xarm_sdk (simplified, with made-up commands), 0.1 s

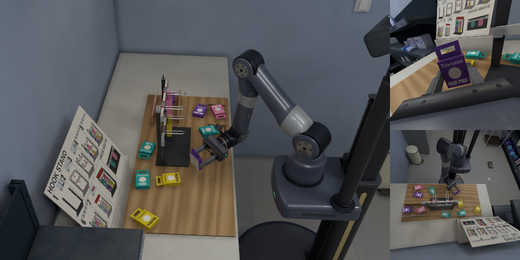R 482 -50 95, 77 61 -16, 63 -78 7, 55. Base. Camera 498 1147 1277, 0 -76 -65, -100 -2 3
arm.set_servo_cartesian([481.9, -49.7, 95.3, 157.7, -79.8, 60.9])
arm.set_gripper_position(425)
base.move(0.0, 0.0, 0.0)

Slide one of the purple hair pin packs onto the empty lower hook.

arm.set_servo_cartesian([487.3, -98.4, 91.2, 190.8, -83.6, 10.1])
arm.set_gripper_position(409)
base.move(0.1, -0.1, 0.0)
